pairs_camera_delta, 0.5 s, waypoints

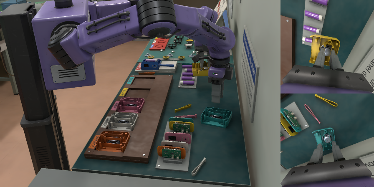R 277 12 1125, 6 90 44, 45 -42 79, 32. L 286 -125 1374, 8 89 45, 99 -2 -14, 20. Base. Camera 618, -6 -89 -44

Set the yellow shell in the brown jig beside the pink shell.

R: position x=-1 y=-1 z=+0 | L: position x=-168 y=+18 z=-23 rotation rx=-3.8 ry=-42.4 rz=-20.0 grip=-20
